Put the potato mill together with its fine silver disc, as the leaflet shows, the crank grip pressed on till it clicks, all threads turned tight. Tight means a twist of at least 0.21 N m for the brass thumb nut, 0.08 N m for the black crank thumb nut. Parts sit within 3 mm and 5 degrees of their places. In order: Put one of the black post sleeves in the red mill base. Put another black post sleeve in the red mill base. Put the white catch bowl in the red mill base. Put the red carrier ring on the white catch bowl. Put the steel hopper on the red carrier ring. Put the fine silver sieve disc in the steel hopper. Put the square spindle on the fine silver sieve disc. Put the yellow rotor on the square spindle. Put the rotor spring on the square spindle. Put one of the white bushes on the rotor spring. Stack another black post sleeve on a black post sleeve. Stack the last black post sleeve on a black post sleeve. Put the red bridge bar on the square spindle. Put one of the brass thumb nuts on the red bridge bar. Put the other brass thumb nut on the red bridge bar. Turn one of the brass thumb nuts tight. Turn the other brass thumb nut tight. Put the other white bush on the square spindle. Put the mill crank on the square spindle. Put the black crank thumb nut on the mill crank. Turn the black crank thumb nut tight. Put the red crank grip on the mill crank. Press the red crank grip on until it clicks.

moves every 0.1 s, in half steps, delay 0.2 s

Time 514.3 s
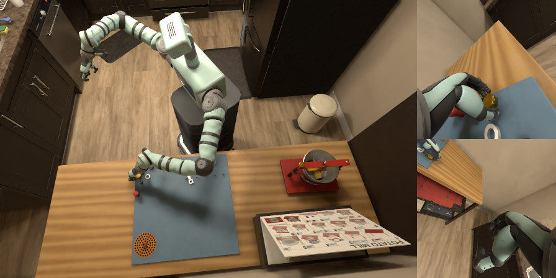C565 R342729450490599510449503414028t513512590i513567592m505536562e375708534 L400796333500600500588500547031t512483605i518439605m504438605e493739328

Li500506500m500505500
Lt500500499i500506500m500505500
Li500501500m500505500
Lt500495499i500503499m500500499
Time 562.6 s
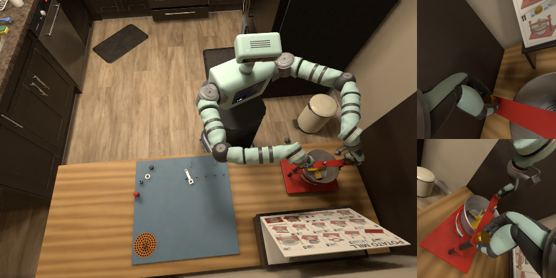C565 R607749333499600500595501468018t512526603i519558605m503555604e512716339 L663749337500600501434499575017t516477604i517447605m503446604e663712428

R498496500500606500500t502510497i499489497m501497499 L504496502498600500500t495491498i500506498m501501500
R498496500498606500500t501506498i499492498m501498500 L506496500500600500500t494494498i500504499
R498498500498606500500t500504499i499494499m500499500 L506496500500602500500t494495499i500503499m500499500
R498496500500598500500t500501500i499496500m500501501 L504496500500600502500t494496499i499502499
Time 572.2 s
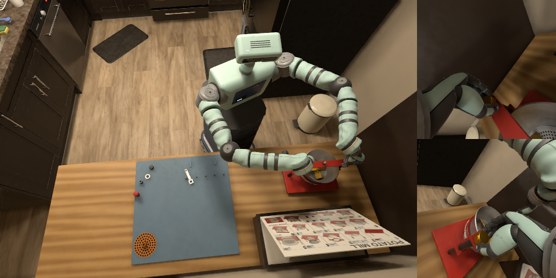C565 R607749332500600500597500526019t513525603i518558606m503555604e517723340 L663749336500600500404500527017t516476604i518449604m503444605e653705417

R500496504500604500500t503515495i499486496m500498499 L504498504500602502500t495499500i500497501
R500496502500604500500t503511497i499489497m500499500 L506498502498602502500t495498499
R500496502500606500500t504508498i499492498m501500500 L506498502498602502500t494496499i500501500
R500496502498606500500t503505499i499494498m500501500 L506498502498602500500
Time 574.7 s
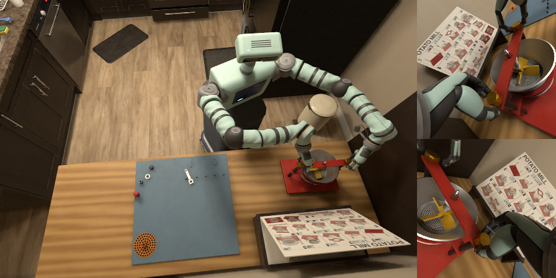C565 R607749333499600500553501415030t512518604i517561605m503559604e518706343 L665749336501600501531499595035t513485605i518437606m503437606e665719429

R498498500502396498500 L496496500498398502500
R500498498502394498500 L498496500500398500500
R500498498500394498500 L498496500500398500500
R498498500500396500500 L498496500500398500500t501498500
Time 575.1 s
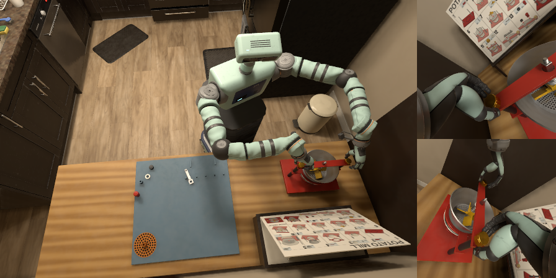C565 R607749333499600500598501479034t512516604i518562605m503562605e513720339 L664749336500600500456500590036t512486605i518437606m503437606e664711430

R498498502500396500500 L498496500500398498500t501497500
R500498504500396500500 L498496500502398498500
R500496504500408498500 L498494502502400500500
R500496506500448498500 L498494502500402500500t501497499
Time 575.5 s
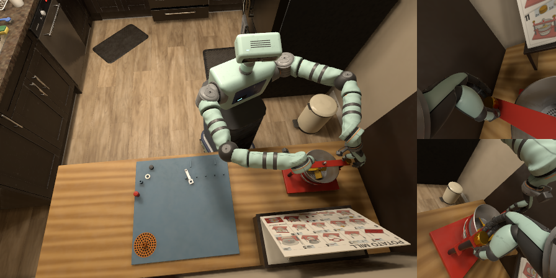C565 R607749332499600500583500555034t512516604i518563605m503562605e527724344 L664749336500600500406500534035t513485605i518437606m503437606e652705417

R498496506498484500500 L496494502500412498500
R494496504 L492494504502448498500t500499500
Lt499501500
L496498506500498500500
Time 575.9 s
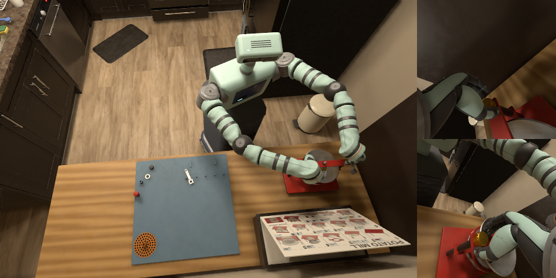C565 R608749333501600501560499580034t512516604i518563605m503562605e534722348 L665749335500600500405500468032t513482604i518437606m503437606e636706403

L498498506t500501500
Lt500501500
Rt501503500i500497500m500497500 Lt500497500i500505500m500504500
R496498502500502500500t501505500i500495500m500495500 L496496504500502500500t500495500i500506500m500506500
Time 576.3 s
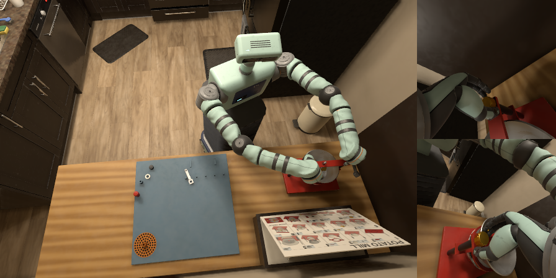C565 R608749333500600500561500579034t512516604i518563605m503562605e534722348 L664748336500600500406500465033t513483604i518437606m503437606e635707403

R496496502500506500500 L496496504500506500500
R498496504500516500500t500504500i500496500m500497500 L498496504500516500500t500495499i500505499m500502499
R498498504500532500500t500499500i500499500m500501500 L498496504500530500500t502482495i499514496m500507498
R496498502500562500500t501512497i499491498m500496499 L498498504500560500500t502477493i499516495m500509497
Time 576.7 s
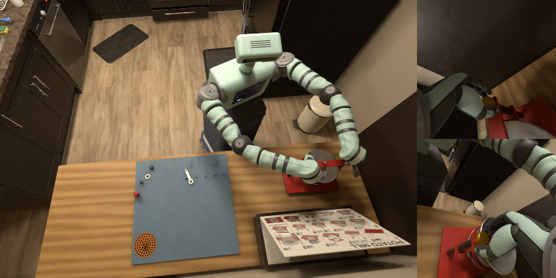C565 R608749333500600500564500577025t513520604i518558605m503558605e532722346 L664748335500600500405500468024t513479604i518443606m503442606e637706404

R496496502500590500500t503529489i499481493m500490496 L500498506500588500500t501481494i500511496m500507498e578492568
R496496502500602500500t505540479i499472487m501485494e427502474 L502496508500600500500t499485495i500504499
R498496504500606500500t505535482m501488495 L504496508500602502500t496492497i500499500m501502499
R500496504500606500500t504530486i499475490m501489496 L506498508500602502500t493495499i500500501m501503500
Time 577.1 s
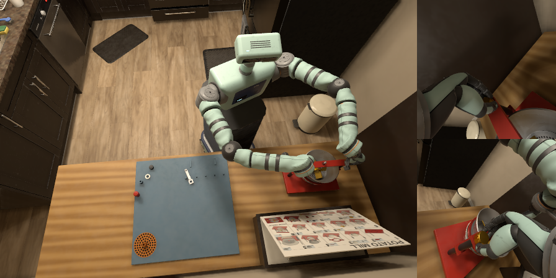C565 R607749332499600500594501534019t513525603i518557605m503555604e517724340 L664749335500600501402500519010t517472603i518453603m503446605e652704417

R500496504500604500500t503523491i500480493m500492497 L508496508498602502500t494498500i500499501
R500496504498604500500t502516495i501485496m500495499 L510496508498602500500t493503501i500497501m500499500
R500496504498604500500t500511497i501489497m500497499 L512498508498602500500t493504501i500494501m500497500
R502498502500604500500t500507498i499491498m500498500 L512500508500602500500t491504501
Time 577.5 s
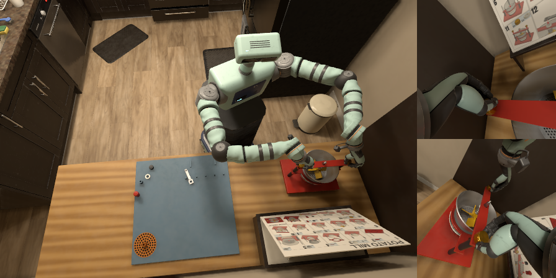C565 R607749333500600501590501456018t513525604i517557605m503554604e513713340 L663748335500600501443499582006t521469603i517453604m504448605e663711429

R502498502500606500500t500504499i499493499m500499500 L514500506500602502500t488509502i500493501m500497501
R502498502500606500500t500503499i499494499 L514500502500600502500t485508501
R502498500498594500500t499501500i500496499m500501500 L512500500498596502500t484504500
R502496500498556500500 L502502498498574502500t486498498
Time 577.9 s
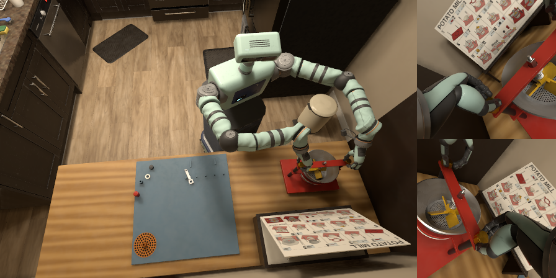C565 R607749333500600501532500405020t513523604i518558606m503554605e527700348 L663748336501600501516499599023t523480605i517445605m504445605e664720428

R498496502t502502500 L494500498500550500500t496497499
Rt504502500i500499500 L492494500500538498500t503497500
R494496502502500500500t504503500m500499500 L494494502500536500500
Rt503505499 L498494502500536500500
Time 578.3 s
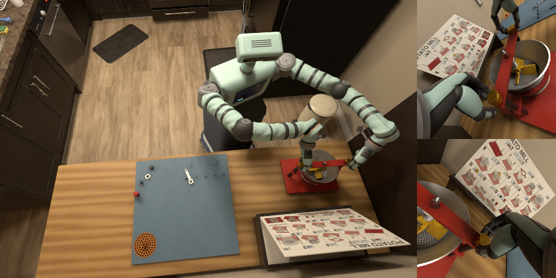C565 R608749333500600499497499400022t511521604i518555605m503556605e532697353 L665749335500600500562500578024t507480604i517443605m504444605e657721418

R498498502500500500500t501504500 L496498504500526498500t502499500
Ri499498500m500499500 L490500506
hold
R500498502 L496498508500500500500
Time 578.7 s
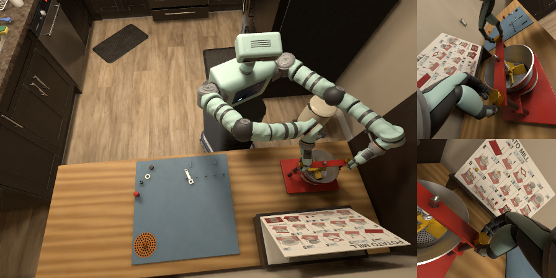C565 R607749333500600500497500400022t512521605i518556605m503555605e533697353 L665749335500600500578500563022t512478604i517443605m504444605e646716408

Rt501502499
hold
Li500501500
L494496506
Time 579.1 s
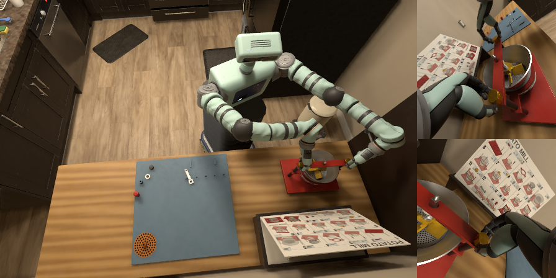C565 R607749333500600500497500400022t512520604i517556606m503554605e533697353 L665749335500600500578500563022t512478604i517443605m504444605e646716408

hold
R498498502i500499500
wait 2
Rt501501500 Lt500504500i500496500m500495500
Rt500501500i500499500 Lt500510500i500490500m500490500
Rt500499500i500501500m500501500 Lt500512500i500489500m500489500
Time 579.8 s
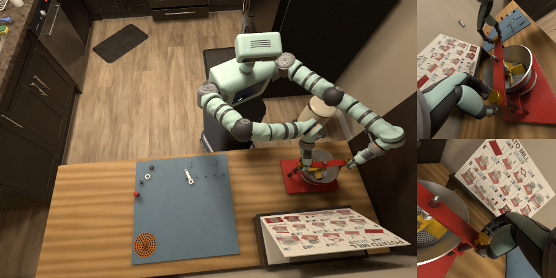C565 R607749333500600500497500400023t512520604i517556606m503554605e533697353 L665748335500600500578500563025t512479604i517442605m504441605e645716407

Rt500498500i500502500m500502500 Li500492500
Rt500497500i500503500m500503500
Rt500497500i500503500m500503500
R496498502t501494500i500508499m500508500
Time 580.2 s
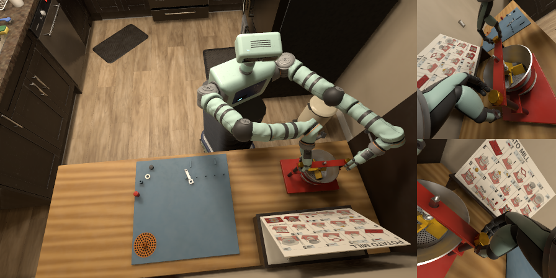C565 R607749333500600500497500400026t512519604i518558606m503556605e533697353 L665748335500600500578500563044t512489604i517432605m504432605e645716407

Rt501491500i500510499m500511500
Rt501494500
Ri500504500
hold
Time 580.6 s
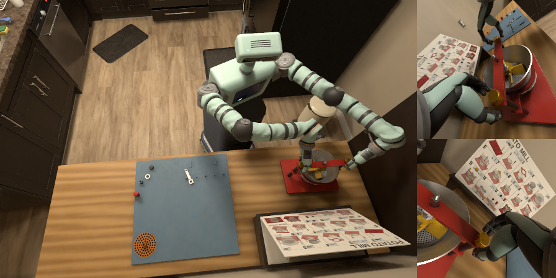C565 R607749333500600500497500400045t512511604i518568605m503567605e533697353 L665748335500600500578500563045t512490604i518432605m504432605e645716407

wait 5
R496496500
hold
R496496502
hold
hold
Rt500502500i500499500m500499500 L490498510t500498500i500501500m500501500
R498496502 L486498518t501495500i500503500m500502500
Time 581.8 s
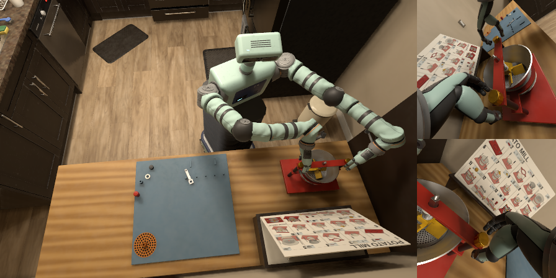C565 R607749333500600500497500400045t513510604i518569605m503568605e533697353 L665748335500600500578500563045t512490604i518432605m504432605e645716407

Rt501514498i500492499m500496499 L489498520t502479496i500513498m500507498
Rt500502500i500498500m500498500 L494498512t500498500i500501500m500501500
Rt500508499i500494499m500496499 Lt501482496i500512498m500508499
Rt500496501i500500501m500499501 Lt499508502i500496501m500500501
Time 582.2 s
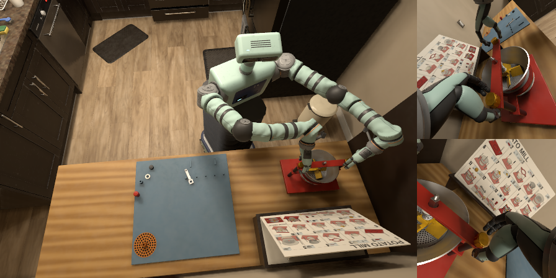C565 R608749333500600500497500400034t513518604i518564605m503565605e533697353 L664749337500600500578500563027t514478603i518440604m504436604e653720414

R496498500m500499500 Lt499507501
Lt499509501i500494501
Rt499500500i500499500m500498500 Lt500503500i500499500m499500500
R498496502500498500500t500501500 L496496504500498500500t500499500m500501500
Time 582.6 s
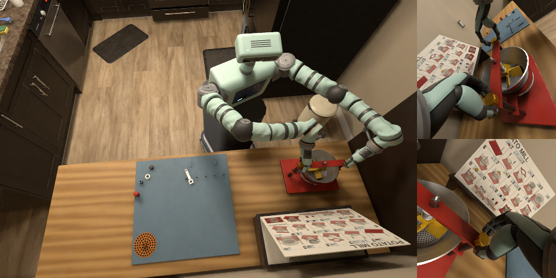C565 R607749333500600500497500400036t513515605i518564606m503564605e533697353 L663749337500600500578500563035t512485604i518437605m504437605e653720414

R496496502500490500500 L496496504500490500500
R496498502500480500500 L496498504500480500500
R496498502500458500500 L496498504502458500500
R496498502500424500500 L496496504500426498500
